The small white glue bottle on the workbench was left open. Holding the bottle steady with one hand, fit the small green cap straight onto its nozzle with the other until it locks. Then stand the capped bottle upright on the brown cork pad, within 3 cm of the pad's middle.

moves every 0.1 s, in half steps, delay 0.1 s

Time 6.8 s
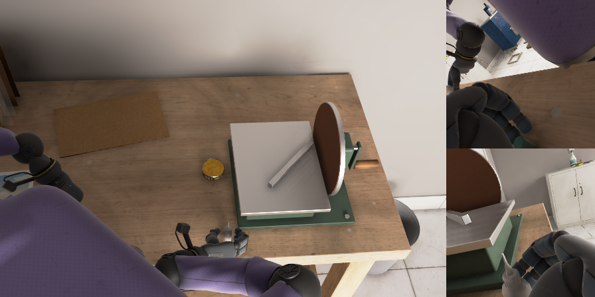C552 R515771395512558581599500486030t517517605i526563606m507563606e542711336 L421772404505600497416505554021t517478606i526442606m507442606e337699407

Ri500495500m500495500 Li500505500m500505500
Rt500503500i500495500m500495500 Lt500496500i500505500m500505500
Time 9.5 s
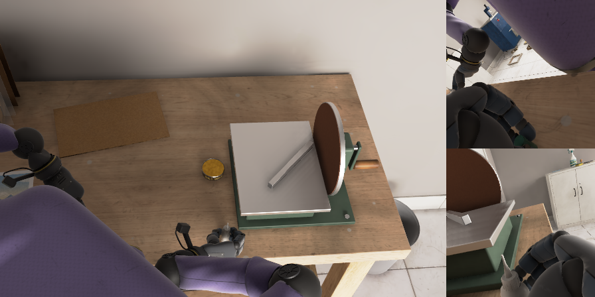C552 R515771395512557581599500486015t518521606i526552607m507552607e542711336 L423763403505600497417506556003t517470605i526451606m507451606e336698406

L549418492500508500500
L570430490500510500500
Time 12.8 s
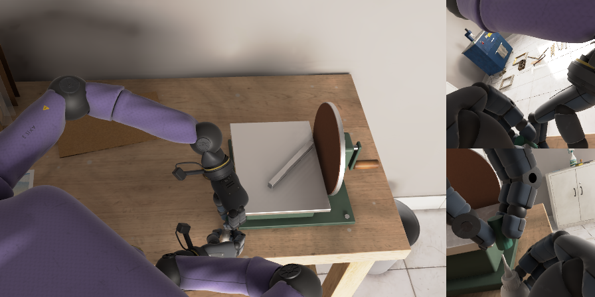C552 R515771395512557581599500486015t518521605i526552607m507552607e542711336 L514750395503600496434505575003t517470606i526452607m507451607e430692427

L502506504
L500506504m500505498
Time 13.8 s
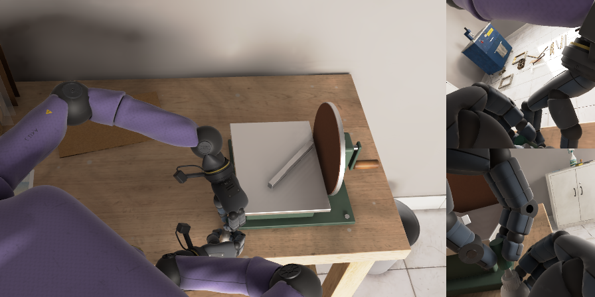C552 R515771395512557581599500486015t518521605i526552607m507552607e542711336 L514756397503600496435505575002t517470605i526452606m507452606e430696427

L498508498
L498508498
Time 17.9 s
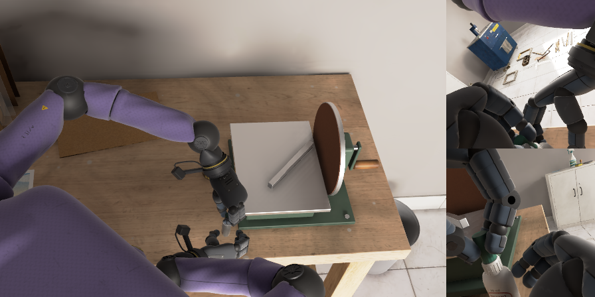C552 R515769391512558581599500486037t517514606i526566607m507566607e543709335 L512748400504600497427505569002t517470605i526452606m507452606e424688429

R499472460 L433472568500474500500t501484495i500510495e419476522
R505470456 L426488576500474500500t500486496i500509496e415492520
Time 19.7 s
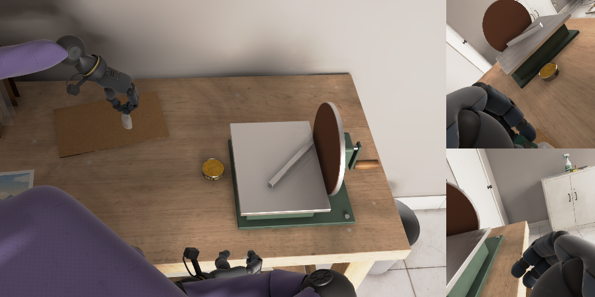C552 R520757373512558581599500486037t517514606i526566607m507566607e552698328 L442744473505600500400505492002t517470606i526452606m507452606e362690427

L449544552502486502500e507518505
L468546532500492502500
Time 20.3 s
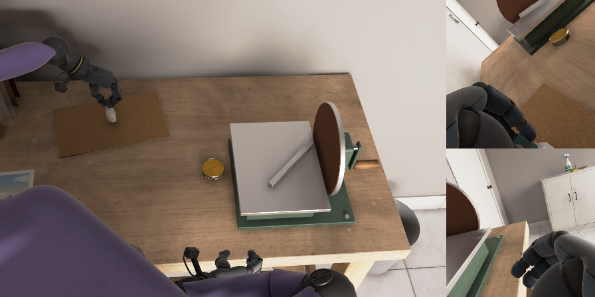C552 R520757373512558581599500486037t517514606i526566607m507566607e552698328 L432755484505600500401504484002t517470606i526452606m507452606e363694427

hold
hold
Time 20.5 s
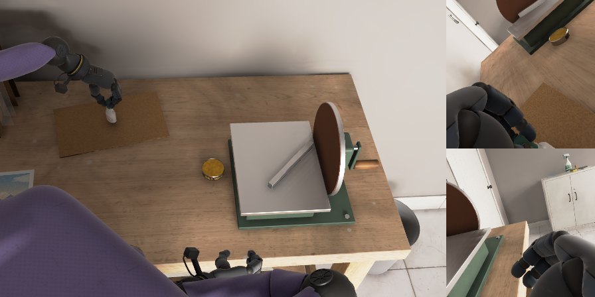C552 R520757373512558581599500486037t517514606i526566607m507566607e552698328 L432755484504600500401504484002t517470606i526452606m507452606e363694427

hold
L502494496
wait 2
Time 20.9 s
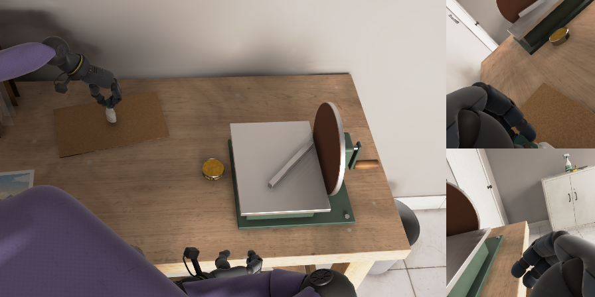C552 R520757373512558581599500486037t517514606i526566607m507566607e552698328 L432754484504600500401504484002t517470606i526452606m507452606e363693427

hold
L500498496
L500502496
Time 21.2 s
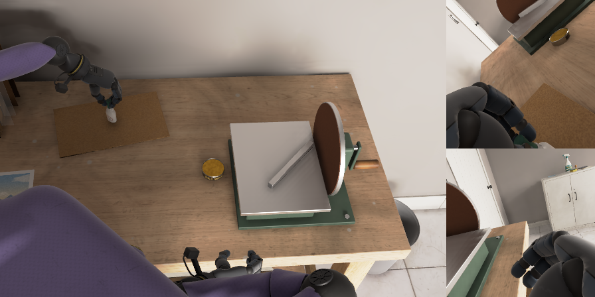C552 R520757373512558581599500486037t517514606i526566607m507566607e552698328 L432754484504600500401504484002t517470606i526452606m507452606e363693427

L500506496
L500506496
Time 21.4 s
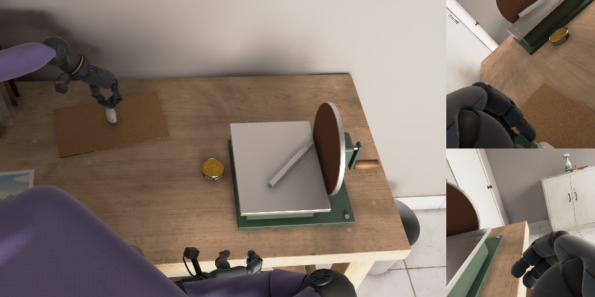C552 R520757373512558581599500486037t517514606i526566607m507566607e552698328 L432755484504600500401504484002t517470606i526452606m507452606e364694427

L500504496
L500504496
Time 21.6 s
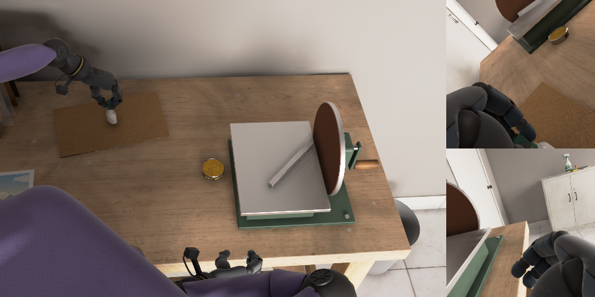C552 R520757373512558581599500486037t517514606i526566607m507566607e552698328 L432756484504600500401504484002t517470606i526452606m507452606e364694427

L500504498
L500504498
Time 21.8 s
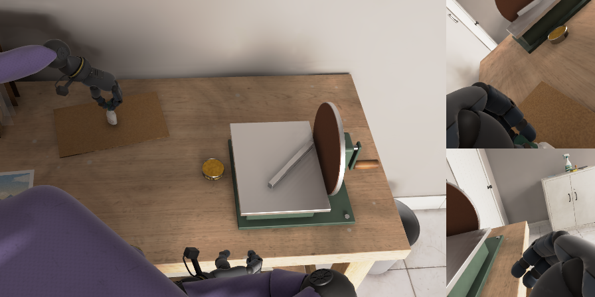C552 R520757373512558581599500486037t517514606i526566607m507566607e552698328 L432757484504600500401504484002t517470606i526452606m507452606e364694427

L500502496
L500504496
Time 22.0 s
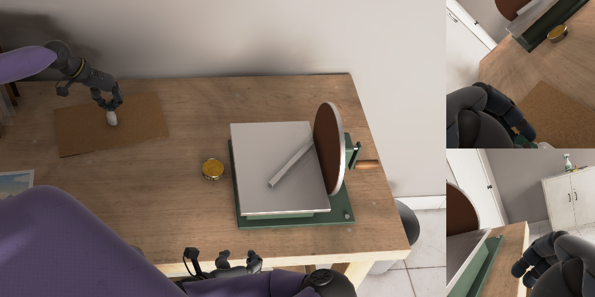C552 R520757373512558581599500486037t517514606i526566607m507566607e552698328 L432758484505600500401504484002t517470606i526452606m507452606e364695428

L500496496t502484494i500510495
hold
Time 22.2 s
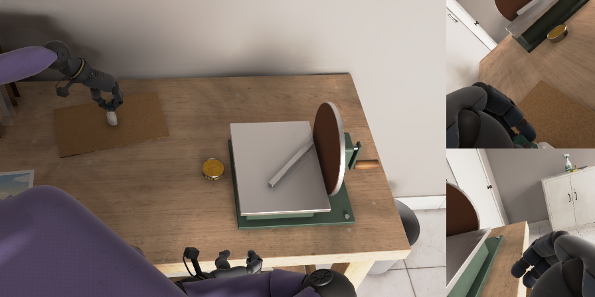C552 R520757373512558581599500486037t517514606i526566607m507566607e552698328 L432758484505600500401505484002t517470606i526452606m507452606e364695428

hold
hold
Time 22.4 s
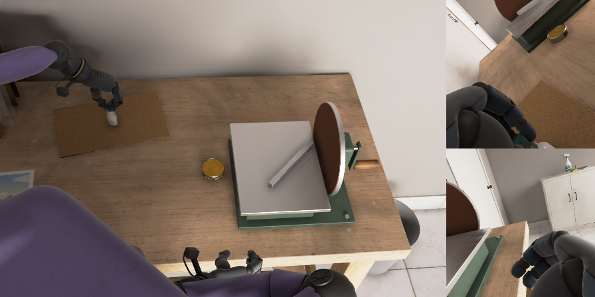C552 R520757373512558581599500486037t517514606i526566607m507566607e552698328 L433758484504600500401504484002t517469606i526452606m507452606e364695428

hold
hold
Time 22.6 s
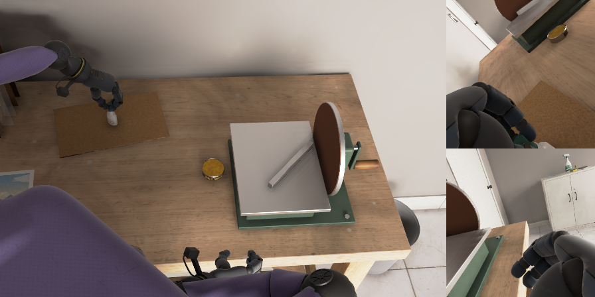C552 R520757373512558581599500486037t517514606i526566607m507566607e552698328 L432758484504600500401504484002t517469606i526452606m507452606e364695428

Lt501492498i500505498m500503499
Lt499500500i500499500m500499500
Lt500502500i500498500m500498500
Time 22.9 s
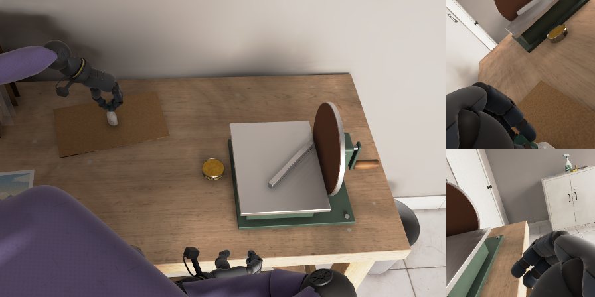C552 R520757373512558581599500486037t517514606i526566607m507566607e552698328 L432758484504600500401504484002t517470606i526452606m507452606e364695428

Lt500504500i500496500m500496500
Lt500509500i500490500m500490500
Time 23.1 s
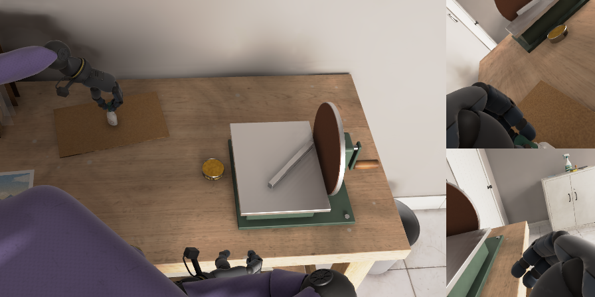C552 R520757373512558581599500486037t517514606i526566607m507566607e552698328 L432758484504600500401504484006t517472606i526450607m507450607e364695428

Lt500511499i500487499m500487499
Lt500507500i500491500m500491500
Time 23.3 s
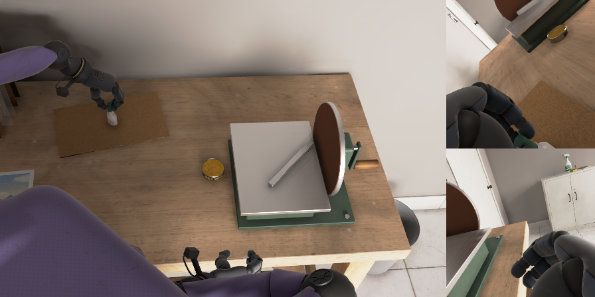C552 R520757373512558581599500486037t517514606i526566607m507566607e552698328 L432758484504600500401504484012t517474606i526447607m507447607e364695428

Lt500503500i500497500m500497500
hold
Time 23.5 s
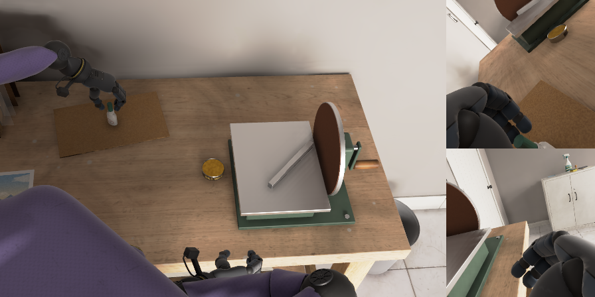C552 R520757373512558581599500486037t517514606i526566607m507566607e552698328 L432758484504600500401504484026t517481606i526438606m507438606e364695428

Lt500499500i500501500m500501500
L498486498
L498470498
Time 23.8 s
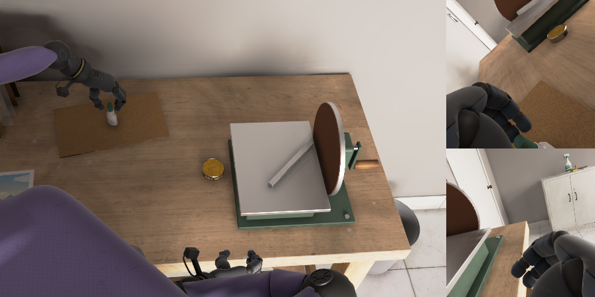C552 R520757373512558581599500486037t517514606i526566607m507566607e552698328 L432758484504600500401504484026t517481606i526439606m507439606e364695427

L490448499
L476430501
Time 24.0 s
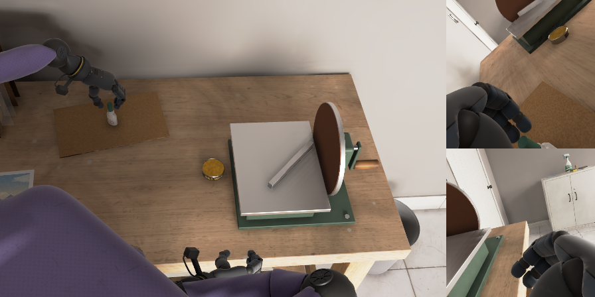C552 R520757373512558581599500486037t517514606i526566607m507566607e552698328 L432754484504600500401504484026t517481606i526439606m507439606e363693427

L457426507
L440438511
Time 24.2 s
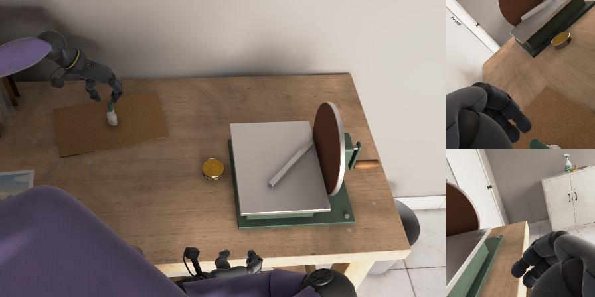C552 R520757373512558581599500486037t517514606i526566607m507566607e552698328 L430748484504600500401504484026t517480606i526439606m507439606e361692426

L438456511
L453470508
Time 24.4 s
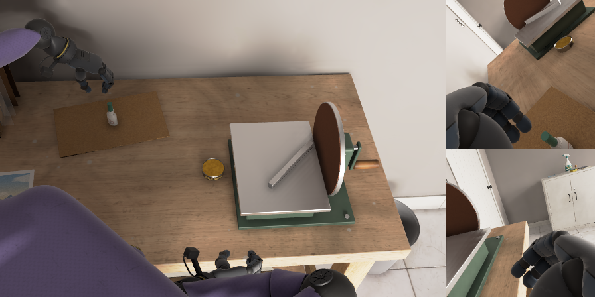C552 R520757373512558581599500486037t517514606i526566607m507566607e552698328 L424742485505600500401505484026t517480606i526439606m507439606e358691424

L473480505
L490488499
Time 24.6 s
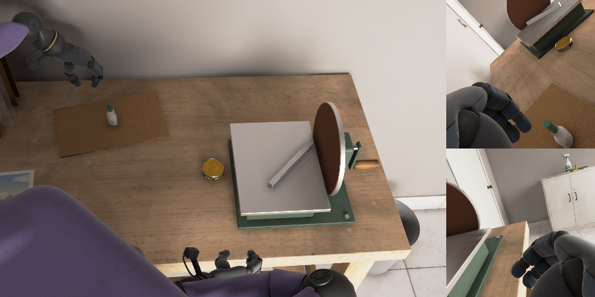C552 R520757373512558581599500486037t517514606i526566607m507566607e552698328 L418739487505600500401505484026t517480606i526439606m507439606e356691423

hold
hold
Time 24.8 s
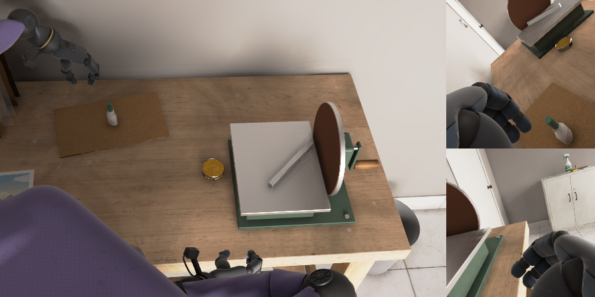C552 R520757373512558581599500486037t517514606i526566607m507566607e553698328 L417738487505600500401505484026t517480606i526439606m507439606e356691423

hold
hold
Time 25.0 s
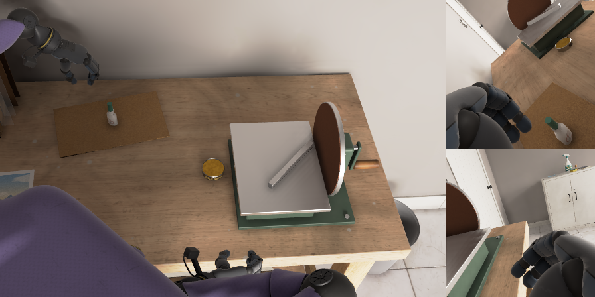C552 R520757373512558581599500486037t517514606i526566607m507566607e553698328 L417738487505600500401505484026t517480606i526439606m507439606e356691423

hold
hold
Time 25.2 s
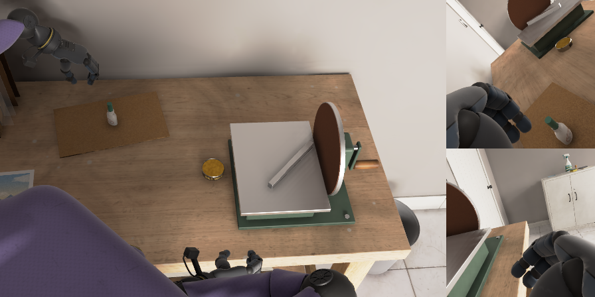C552 R520757373512558581599500486037t517514606i526566607m507566607e553698328 L417738487505600500401505484026t517480606i526439606m507439606e356691423

hold
hold
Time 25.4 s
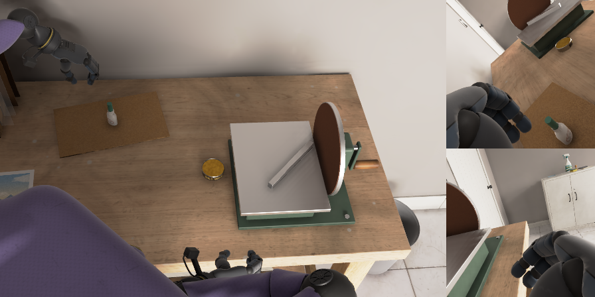C552 R520757373512558581599500486037t517514606i526566607m507566607e553698328 L417738487505600500401505484026t517480606i526439606m507439606e356691423

hold
hold
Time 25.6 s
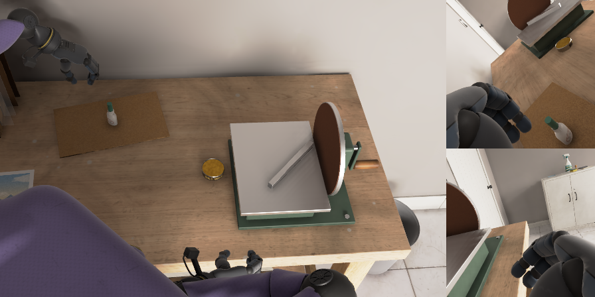C552 R520757373512558581599500486037t517514606i526566607m507566607e553698328 L417738487505600500401505484026t517480606i526439606m507439606e356691423

done
